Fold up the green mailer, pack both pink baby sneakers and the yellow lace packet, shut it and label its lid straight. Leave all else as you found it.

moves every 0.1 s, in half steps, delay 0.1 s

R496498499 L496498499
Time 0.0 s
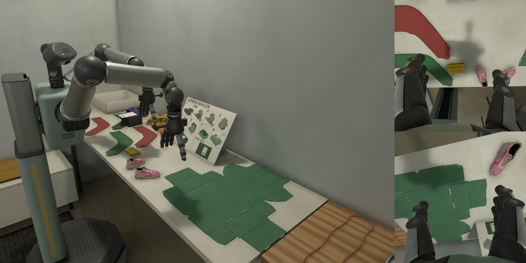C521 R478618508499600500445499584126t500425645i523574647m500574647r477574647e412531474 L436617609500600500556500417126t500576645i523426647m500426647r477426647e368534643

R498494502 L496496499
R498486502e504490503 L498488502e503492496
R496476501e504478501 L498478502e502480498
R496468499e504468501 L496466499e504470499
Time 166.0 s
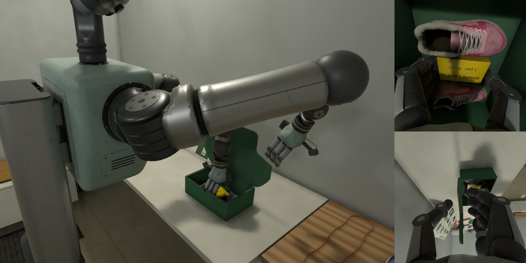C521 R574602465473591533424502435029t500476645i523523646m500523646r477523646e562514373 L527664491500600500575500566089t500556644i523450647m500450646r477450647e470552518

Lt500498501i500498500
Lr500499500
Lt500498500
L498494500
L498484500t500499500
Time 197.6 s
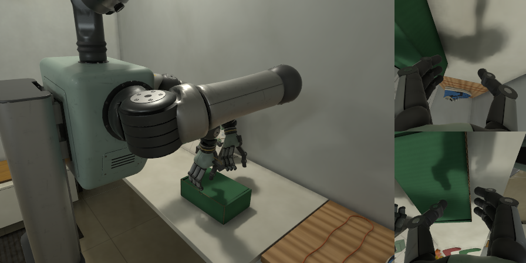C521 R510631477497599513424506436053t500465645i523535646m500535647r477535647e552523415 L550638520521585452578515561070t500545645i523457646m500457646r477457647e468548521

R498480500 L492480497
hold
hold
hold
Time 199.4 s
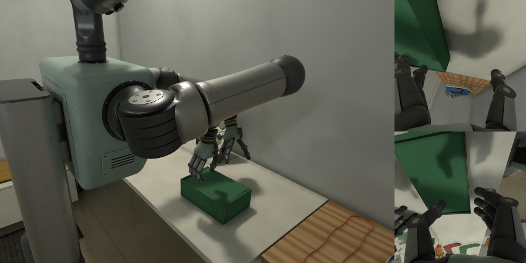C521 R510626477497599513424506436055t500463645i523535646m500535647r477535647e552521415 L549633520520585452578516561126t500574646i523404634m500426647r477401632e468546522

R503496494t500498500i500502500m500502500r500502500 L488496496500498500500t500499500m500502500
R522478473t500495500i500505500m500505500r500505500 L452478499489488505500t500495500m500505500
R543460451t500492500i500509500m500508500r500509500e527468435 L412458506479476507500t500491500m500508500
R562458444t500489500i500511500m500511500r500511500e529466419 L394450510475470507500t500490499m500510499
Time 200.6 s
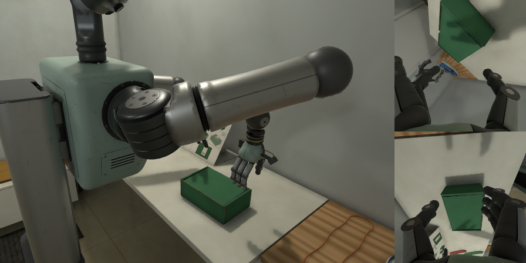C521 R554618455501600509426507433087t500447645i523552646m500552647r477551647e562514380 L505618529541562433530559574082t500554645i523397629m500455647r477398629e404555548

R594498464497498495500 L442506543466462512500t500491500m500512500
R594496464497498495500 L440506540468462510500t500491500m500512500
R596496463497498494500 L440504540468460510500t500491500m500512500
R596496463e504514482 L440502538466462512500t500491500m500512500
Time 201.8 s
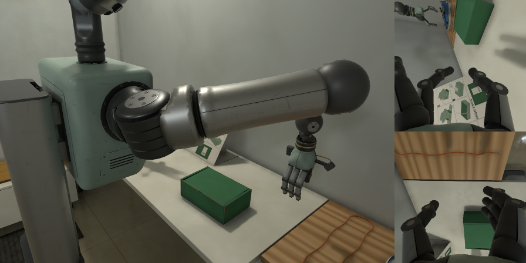C521 R588616443507600506428509431087t500447645i523552646m500552647r477551647e564519371 L467623558583533455466594507026t500525645i523397629m500481646r477398629e360555535

L447526547468460510500t500496500
L450526544470464510500e483492490
R498498498 L455522536473468508500i500499499e491494495
L470512524481478505500
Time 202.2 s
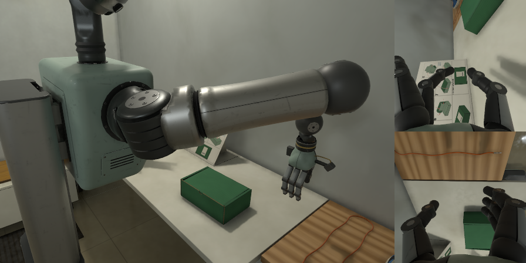C521 R588617443507600506428509431087t500447645i523552646m500552647r477551647e564519371 L456629569590532472461589476024t500522645i523399630m500481647r477398629e356553533

L489504507
L500498498500498500500
hold
hold
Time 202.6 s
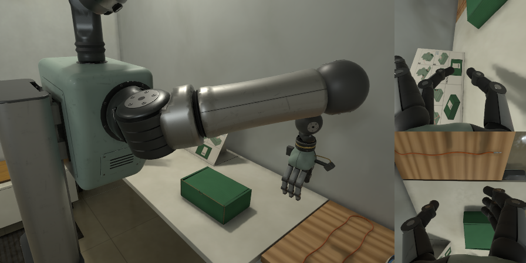C521 R588617443507600506428509431087t500447645i523552646m500552647r477551647e564519371 L454630571592532476461586468023t500522645i523398630m500481647r477398629e356552533

L498498498
hold
B500504500
B500509500
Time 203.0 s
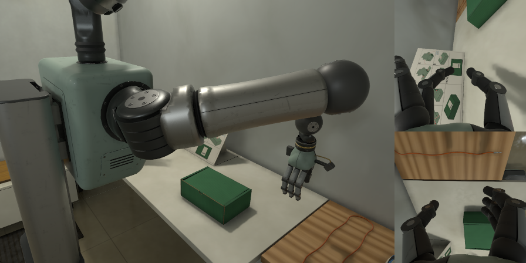C521 R588617443507600506428509431087t500447645i523552646m500552647r477551647e563519372 L453630571592532476461586468023t500522645i523398630m500481647r477398629e355553533

B500516500
B500522501
B500528501
B500533501
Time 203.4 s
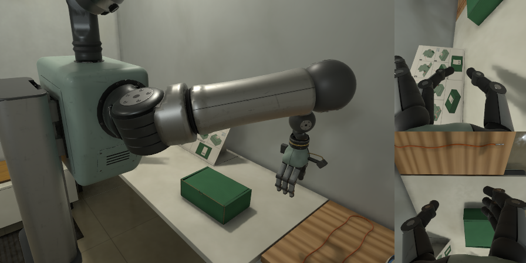C521 R582617450507600506428509431087t500447645i523552646m500552647r477551647e558519379 L448630578592532476461586468023t500522645i523398630m500481647r477398629e349553540

B501539500
B501544500
B500548501
B500553501
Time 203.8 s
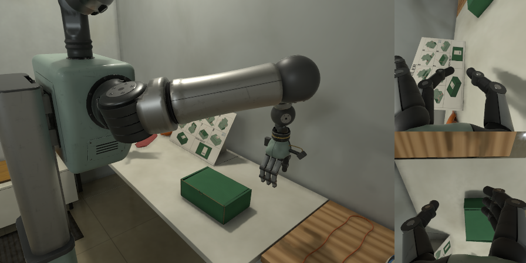C521 R571617465507600506428509431087t500447645i523552646m500552647r477551647e546519394 L436630593592532476461586468023t500522645i523398630m500481647r477398629e337553555

B500556501
B500559501
B501561501
B501563501
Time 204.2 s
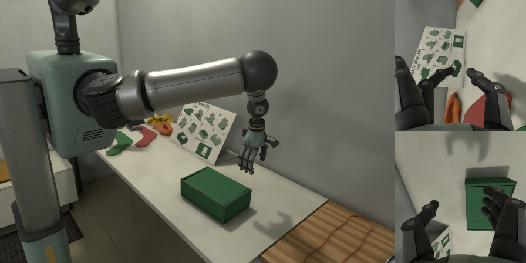C521 R554617486507600506428509431087t500447645i523552646m500552647r477551647e530519415 L418630614592532477462586468023t500522645i523398630m500481647r477398629e321553575

B501566501
B500567501
B500566501
B500567502
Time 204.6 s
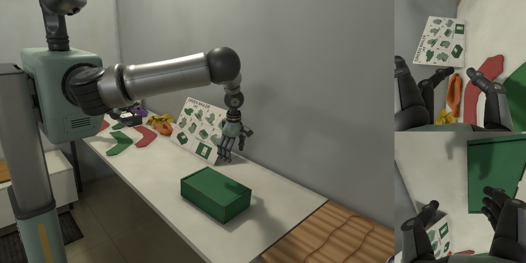C521 R535617510507600506428509431087t500447645i523552646m500552647r477551647e511519438 L399631637592532477462586467023t500522645i523398630m500481647r477398629e302553597

B501566501
B501566501
B501564501
B500562501
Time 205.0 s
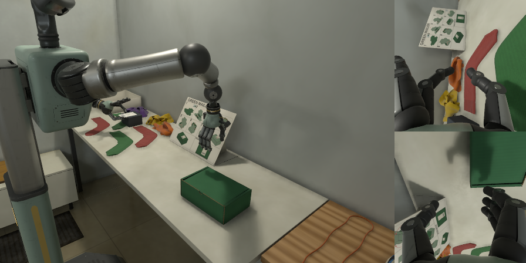C521 R517617533507600506429509430087t500447645i523552646m500552647r477551647e493519461 L381630659592532477462586467023t500522645i523398630m500481647r477398629e283553620

B500557501
B500554501
B500551501
B500547501
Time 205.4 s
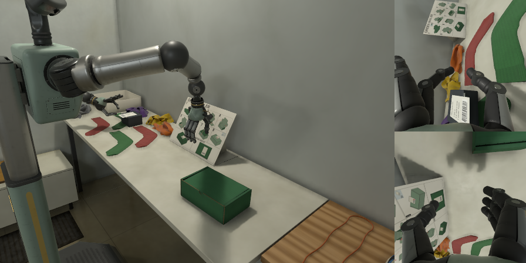C521 R501617552507600506429509430087t500447645i523552646m500552647r477551647e478519480 L365630678592532477462586467023t500522645i523398630m500481647r477398629e267552638

B501542501
B501537501
B500532500
B500525500
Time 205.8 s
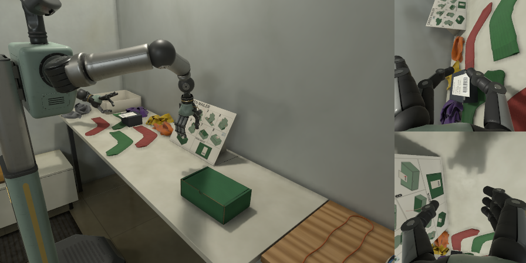C521 R490617566507600506429509430087t500447645i523552646m500552647r477551647e467519493 L354631692592532478462586467023t500522645i523398630m500481647r477398629e256552651

B500520500
B500513500
B500507500
hold
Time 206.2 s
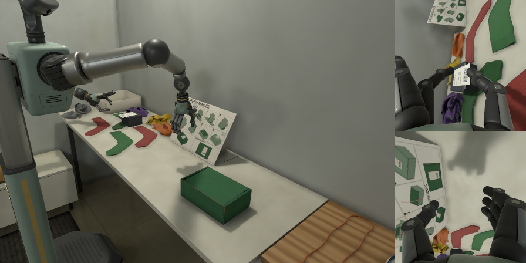C521 R486617570507600506429509430087t500447645i523552646m500552647r477551647e463519498 L349631696592532478462586467023t500522645i523398630m500481647r477398629e252552656

hold
hold
hold
hold
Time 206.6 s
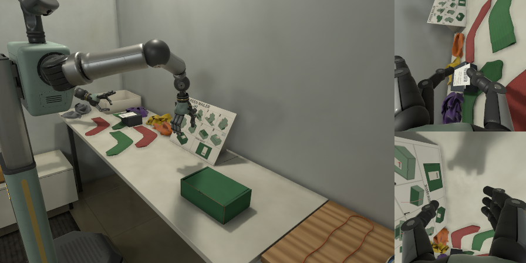C521 R487617570507600506429509430087t500447645i523552646m500552647r477551647e463519498 L350630696592532478462586467023t500522645i523398630m500481647r477398629e252553656

hold
hold
hold
hold
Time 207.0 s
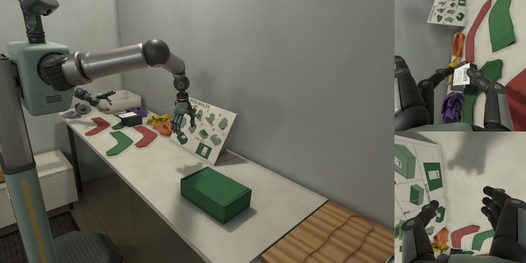C521 R486617570507600506429509430087t500447645i523552646m500552647r477551647e463519498 L350630696592532478462586467023t500522645i523398630m500481647r477398629e252553656

L509534505507500491500
L518570515516502484500
L522574513517502480500
L524556513517500482500
